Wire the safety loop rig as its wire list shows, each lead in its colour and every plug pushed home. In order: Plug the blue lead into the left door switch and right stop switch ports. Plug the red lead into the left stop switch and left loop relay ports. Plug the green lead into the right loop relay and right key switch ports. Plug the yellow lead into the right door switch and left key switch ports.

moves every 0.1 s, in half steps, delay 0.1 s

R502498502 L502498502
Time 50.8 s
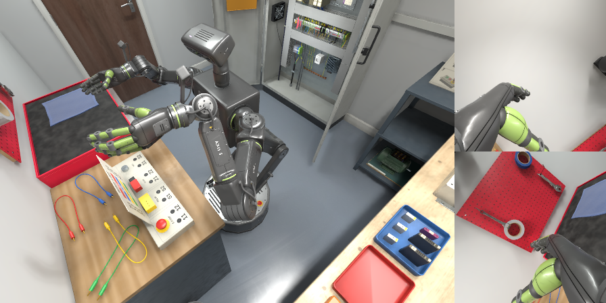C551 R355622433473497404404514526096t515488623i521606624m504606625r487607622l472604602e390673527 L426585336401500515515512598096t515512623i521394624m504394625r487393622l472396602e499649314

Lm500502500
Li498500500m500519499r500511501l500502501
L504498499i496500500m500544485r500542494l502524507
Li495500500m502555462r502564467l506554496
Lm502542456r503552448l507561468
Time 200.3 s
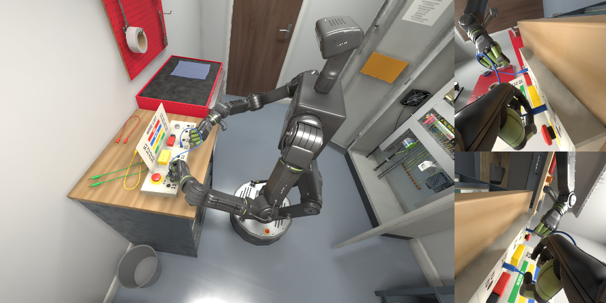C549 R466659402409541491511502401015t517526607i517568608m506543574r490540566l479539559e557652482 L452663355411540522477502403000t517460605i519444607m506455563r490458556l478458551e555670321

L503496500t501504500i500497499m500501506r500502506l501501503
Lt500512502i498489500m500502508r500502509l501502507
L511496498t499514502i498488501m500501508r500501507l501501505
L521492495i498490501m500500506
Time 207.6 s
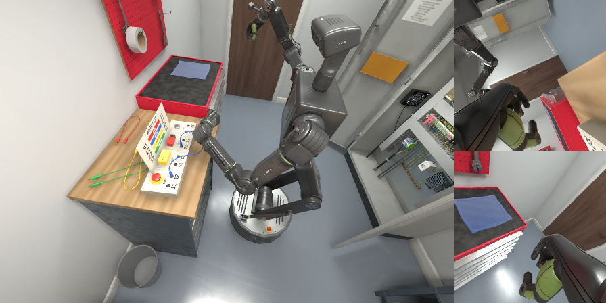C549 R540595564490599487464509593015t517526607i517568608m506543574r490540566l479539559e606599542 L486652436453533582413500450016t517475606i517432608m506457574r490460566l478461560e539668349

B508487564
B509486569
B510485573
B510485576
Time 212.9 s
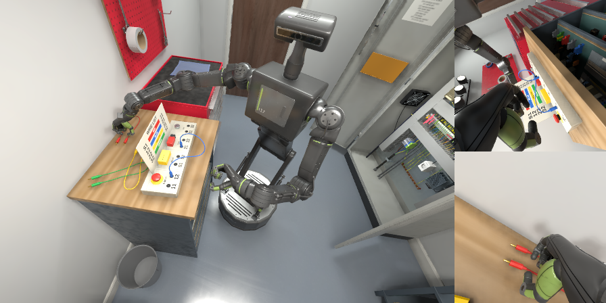C549 R379677419507599485401509513013t517528607i517567608m506543574r490540566l479539559e455623477 L498652341406533496504500400016t517475606i517432608m506457574r490460566l478461560e599668347

R502530497500502500500t500501500i500499500r500500501
R504524498t500500499i500498499r500501500
R503512500t500499500i500501500r500500501
R502504501t500501500i500498500r500500499
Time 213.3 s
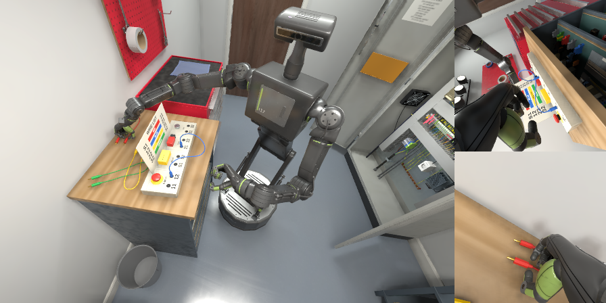C549 R379683418507599485401509514010t517529606i518565607m507543574r490540566l479539559e456626475 L498652341406533496504500400016t517475606i517432608m506457574r490460566l478461560e599668347

Rt501504499i501496499m500500497r500500497l500500498
Rt501505498l501500497
Rt500499501i499502502m500500501r500500501l500500501
Ri499504502l500500502
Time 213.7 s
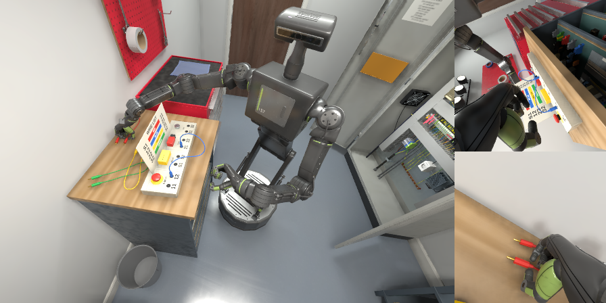C549 R379684419507599485401509514005t518532605i518561606m507543572r490540564l479539558e456626475 L498652341406533496504500400016t517475606i517432608m506457574r490460566l478461560e599668347

Ri499505503l500500502
Rt500499500i499505502
Ri499504502
Rt500505500i500497501
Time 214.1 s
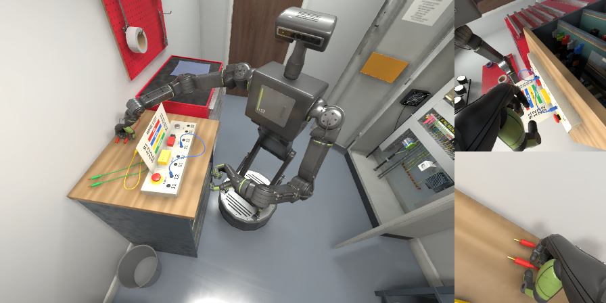C549 R379684418506599485401509514009t517529607i518563607m507543574r490540566l479539559e456626475 L498652341406533496504500400016t517475606i517432608m506457574r490460566l478461560e599668347

hold
Ri500496501
Rt500502500i500496501
Rt500502500i500496501
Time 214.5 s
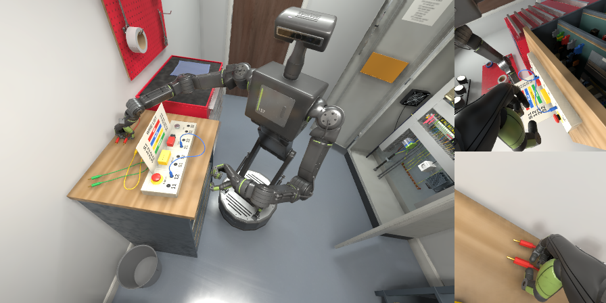C549 R378684419506599485401508514003t517534607i518561607m507543574r490540566l479539559e456626475 L498652341406533497504500400016t517475606i517432608m506457574r490460566l478461560e599668347

Rt500497500i500495501
Ri500495500
Ri500495500
Rt500501499i500499499
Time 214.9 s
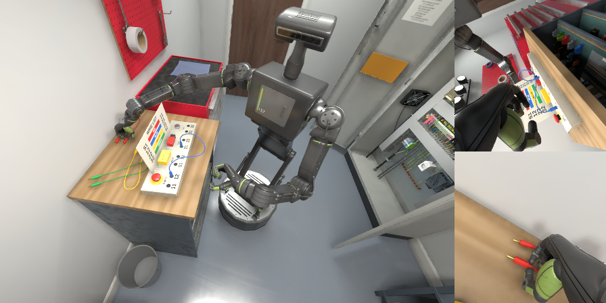C549 R378684419506599485401509514002t517533607i519555608m507543574r490540566l479539559e456626475 L498652341406533497504500400016t517475606i517432608m506457574r490460566l478461560e599668347

Rt500504498i500498498m500500499r500500499l500500499
Rt501507497i501497497m500500497r500500497l501500497
Rt501505498i501496498
Rm500500497r500500497
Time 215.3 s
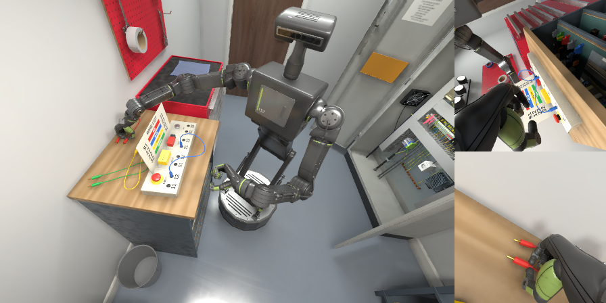C549 R379684419507599485401509514000t517534606i519554607m507543573r490540565l479539558e456626475 L498652341406533497504500400016t517475606i517432608m506457574r490460566l478461560e599668347

Ri500496499m500500497r500500497l501500497
Rt500504498m500500497
Rm500500497r500500497
Rm500500497r500500497l500500498
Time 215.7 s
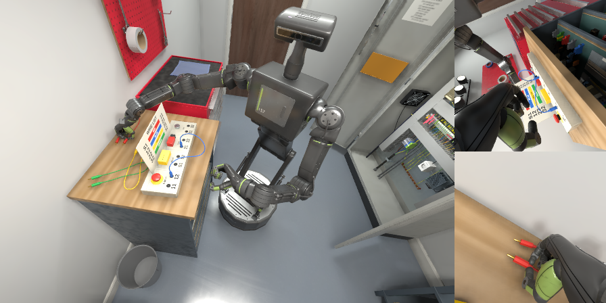C549 R379684418507599485401509514000t518535606i519553607m507543569r490540561l480539555e456626475 L498652341406533496504500400016t517475606i517432608m506457574r490460566l478461560e599668347

R504494501i501496498m500500497
R504486501
R502470501t500503498m500500497r499501498l500501499
R502450501497500500500t500501499i500498499m500501498r499501499
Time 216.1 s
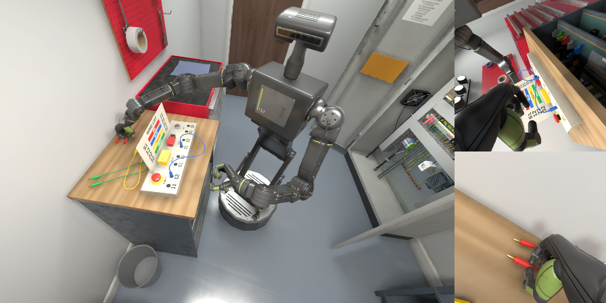C549 R379683418507599485401509514000t518535606i519553607m507543566r491540558l479539553e456626476 L498652341406533496504500400016t517475606i517432608m506457574r490460566l478461560e599668347

R503432502493500503500m500501500r499502500l500502500
R503416502489500502500m500500502r500501501l500501501e498470523
R503408502482498502500m500500503r500501502l500500502e499462532
R504402501473498503500e505468538
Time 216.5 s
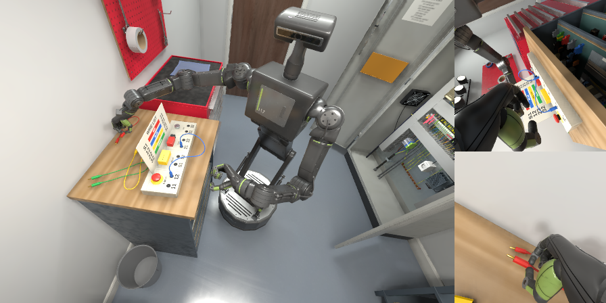C549 R379670418506598481401509514000t518535606i519554607m507544565r490541558l478541553e455621479 L498652341406533497504500400016t517475606i517432608m506457574r490460566l478461560e599668347

R508402499466498505500
R511404495464498506500
R511404491462496505500m500500501
R512406487459494505500
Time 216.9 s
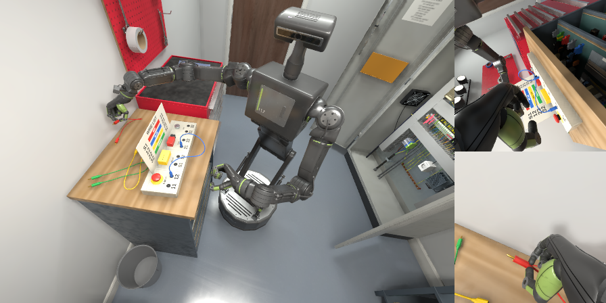C549 R380650417503591459401508510000t518535606i519554607m507544567r490542560l478540554e457615489 L498652341406533497504500400016t517475606i517432608m506457574r490460566l478461560e599668347

R513406485459492505500
R513408485462492505500
R515408483463490503500
R514408481465490504500
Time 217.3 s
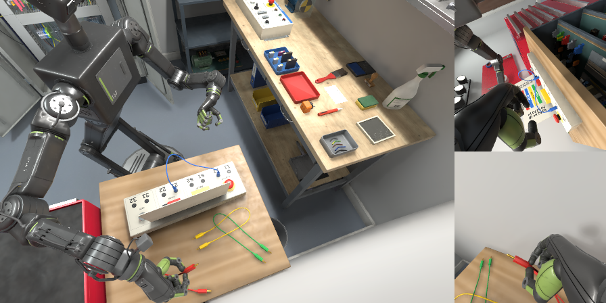C559 R477668257558575531541506409000t518535606i519554607m507544567r490542560l478540554e368650290 L490691392545533417588500547016t517475606i517432608m506457574r490460566l478461560e440707481

R510408519512490467500
R510408519510488468500
R510408519510486468500
R513408520509486470500e516500500
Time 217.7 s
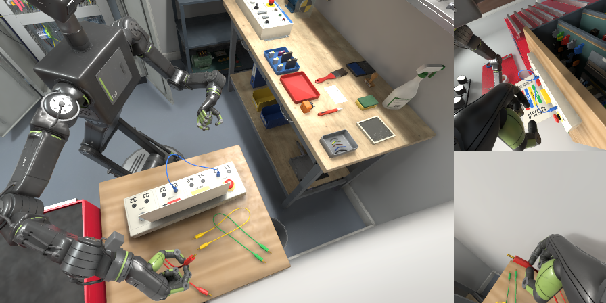C559 R480648261571556542549502413000t518535606i519554607m507544567r490542560l478540554e367648290 L490691392545533417588500547016t517475606i517432608m506457574r490460566l478461560e440707481

R513408520507484471500
R513408520507484471500
R514410522506484472500
R514408522505484475500
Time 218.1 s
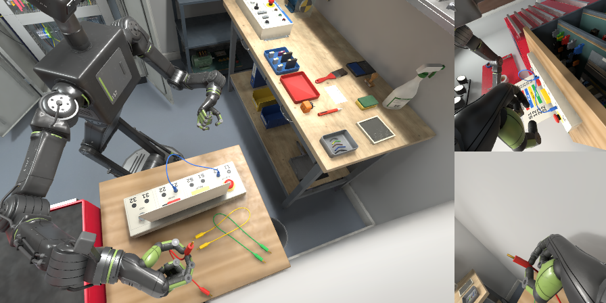C559 R483628265576537554559496419000t518535606i519554607m507544567r490542560l478540554e373649290 L490691392545533417588500547016t517475606i517432608m506457574r490460566l478461560e440707481

R514406522504484478500
R514406522501486481500
R512406523500490484500
R512408523501492488500
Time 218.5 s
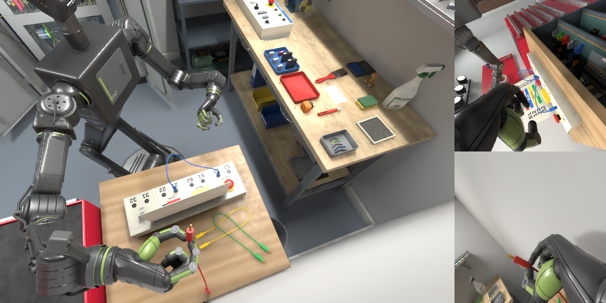C559 R487608269574523563567487427000t518535606i519554607m507544567r490542560l478540554e385647291 L490691392545533417588500547016t517475606i517432608m506457574r490460566l478461560e440707481

R511416521501496493500
R509430520500498496500
R507448517
R502466512
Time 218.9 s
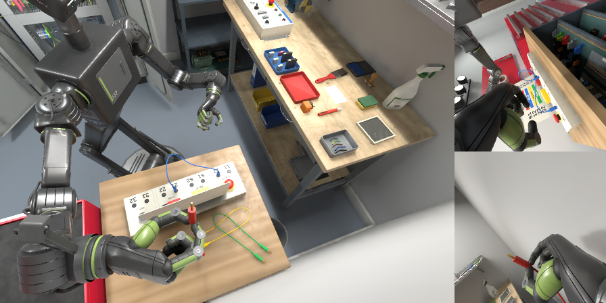C559 R490591273572518567569484430000t518535606i519554607m507544567r490542560l478540554e395640294 L490691392545533417588500547016t517475606i517432608m506457574r490460566l478461560e440707481

R499480507
hold
hold
hold
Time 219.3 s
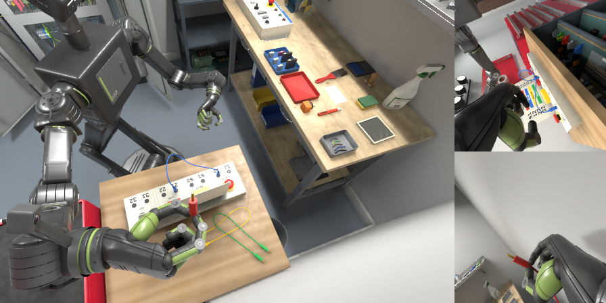C559 R491586275572518567569483430000t518535606i519554607m507544567r490542560l478540554e398637295 L490691392545533417588500547016t517475606i517432608m506457574r490460566l478461560e440707481

hold
hold
hold
hold
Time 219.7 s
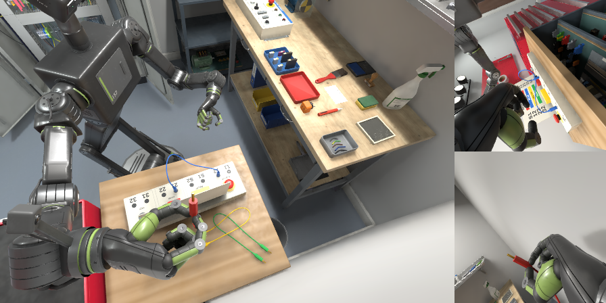C559 R491586274572517567569483429000t518535606i519554607m507544567r490542560l478540554e397637295 L490691392545533417588500547016t517475606i517432608m506457574r490460566l478461560e440707481

hold
hold
hold
R499488507
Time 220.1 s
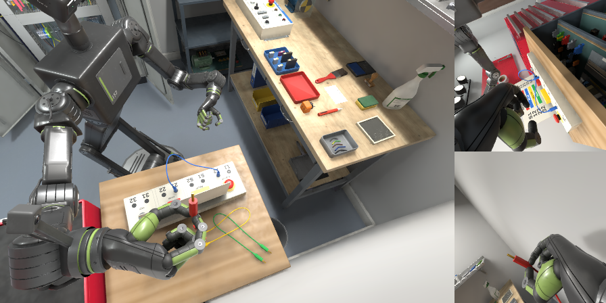C559 R491586274572517567569483429000t518535606i519554607m507544567r490542560l478540554e397637295 L490691392545533417588500547016t517475606i517432608m506457574r490460566l478461560e440707481

R501480511
R501470515
R503460519
R506448524
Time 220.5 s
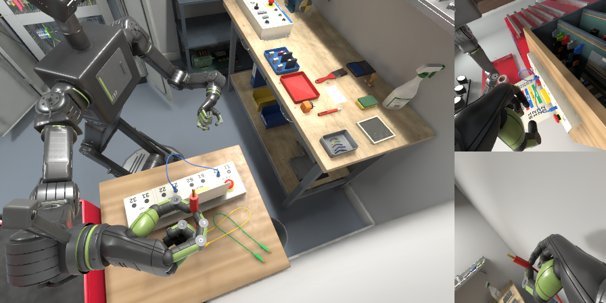C559 R491583276572517567569484429000t518535606i519554607m507544567r490542560l478540554e399635295 L490691392545533417588500547016t517475606i517432608m506457574r490460566l478461560e440707481

R506438528
R507414544e524434524
R507394560
R506386574t499501500
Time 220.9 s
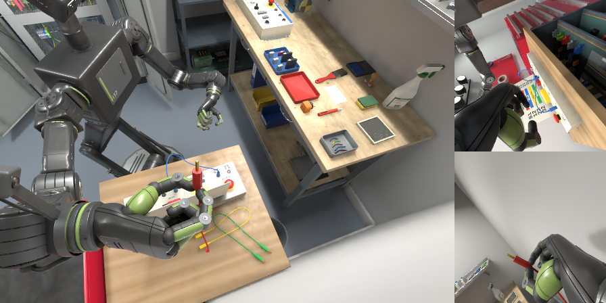C559 R493570281572517567569484430000t518535606i519554607m507544567r490542560l478540554e404624299 L490691392545533417588500547016t517475606i517432608m506457574r490460566l478461560e440708481

R507394585
R507416598
R508440609t500501499
R510466621
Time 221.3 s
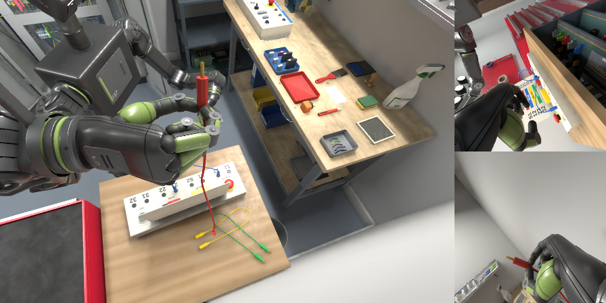C559 R495548299572518567569484430000t517534607i519554607m507544567r490542560l478540554e409609308 L490691393545533417588500547016t517475606i517432608m506457574r490460566l478461560e440708481

R514486633e518508508
R515498644e519506510
R513498647e524498519
R512498641e530492527
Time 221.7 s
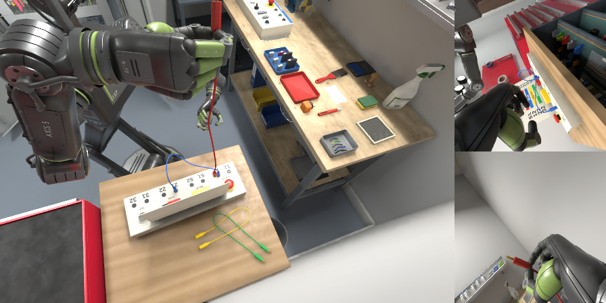C559 R499544326573517566568483429000t517534607i519554607m507544567r490542560l478540554e413609310 L490691392545533417588500547016t517475606i517432608m506457574r490460566l478461560e440708481

R512498629500498500500e531486533
R510500612e530486534
R508500600e525486534
R507506585
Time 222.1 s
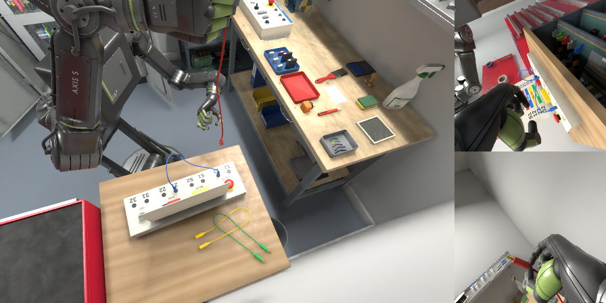C559 R502544354573517567569483429000t517534607i519554607m507544567r490542560l478540554e419606317 L490691393545533417588500547016t517475606i517432608m506457574r490460566l478461560e440708481

R504518571
R503536557
R503554544
R502568529
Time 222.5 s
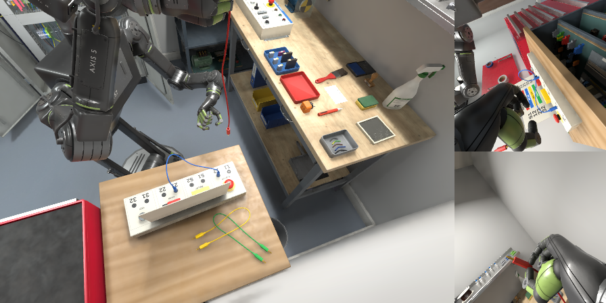C559 R504548370573517567569483429000t517534607i519554607m507544567r490542560l478540554e423606321 L490691393545533417588500547016t517475606i517432608m506457574r490460566l478461560e440708481

R500576516e499546473
R497580506
R496580502
R496580502
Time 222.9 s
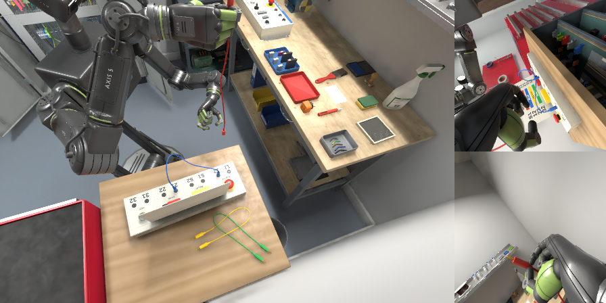C559 R504565374573517566568483429000t517534607i519554607m507544567r490542560l478540554e424616316 L490691393545533417588500547016t517475606i517432608m506457574r490460566l478461560e440708481

R496576502
R498564501e489538479
R498548501
R497530504
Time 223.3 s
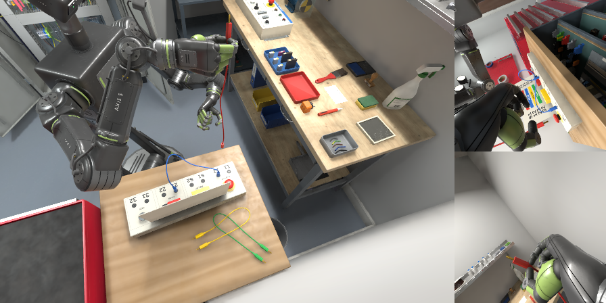C559 R504581374573517566569483429000t517534607i519554607m507544567r490542560l478540554e422627311 L490691393545533417588500547016t517475606i517432608m506457574r490460566l478461560e440708481

R496514502
hold
hold
R499498503
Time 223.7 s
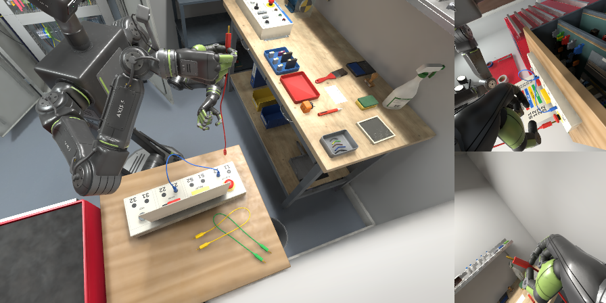C559 R504586374573517567569483429000t517534607i519554607m507544567r490542560l478540554e421630309 L490691393545533417588500547016t517475606i517432608m506457574r490460566l478461560e440708481

hold
hold
hold
hold
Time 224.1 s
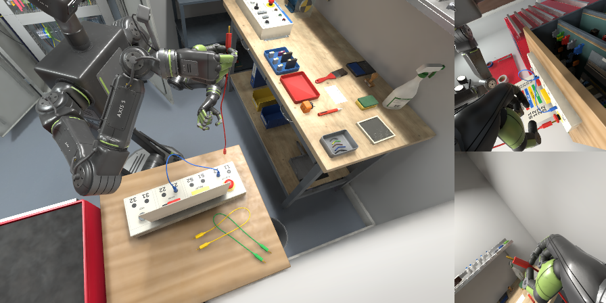C559 R504586374573517567569483429000t517534607i519554607m507544567r490542560l478540554e421630309 L490691393545533417588500547016t517475606i517432608m506457574r490460566l478461560e440708481

hold
hold
hold
hold
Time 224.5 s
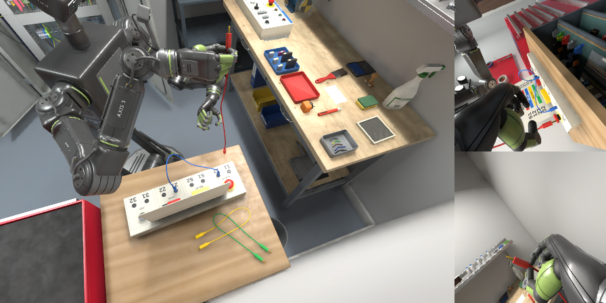C559 R504586374573517567569483429000t517534607i519554607m507544567r490542560l478540554e421630309 L490691393545533417588500547016t517475606i517432608m506457574r490460566l478461560e440708481

hold
hold
hold
Rt501502499i500498500
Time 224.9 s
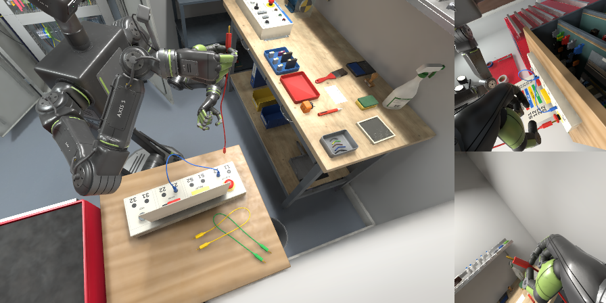C559 R504586374573517567569483429000t517534607i519554607m507544567r490542560l478540554e421630309 L490691393545533417588500547016t517475606i517432608m506457574r490460566l478461560e440708481

hold
hold
hold
hold
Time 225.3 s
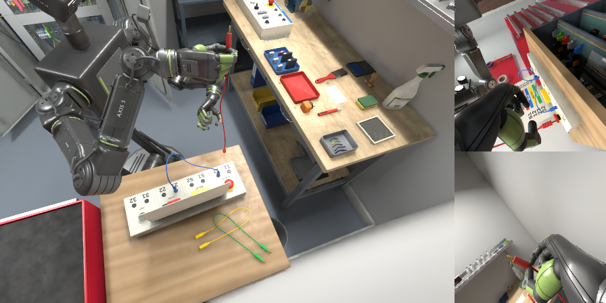C559 R504586374573517567569483429000t517534607i519554608m507544567r490542560l478540554e421630309 L490691393545533417588500547016t517475606i517432608m506457574r490460566l478461560e440708481

hold
hold
hold
hold
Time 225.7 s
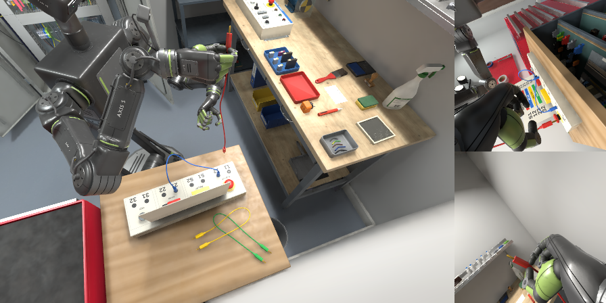C559 R504586374573517567569483429000t517534607i519554608m507544567r490542560l478540554e421630309 L490691393545533417588500547016t517475606i517432608m506457574r490460566l478461560e440708481

R496506502
R494516501
R493530499
R495538498
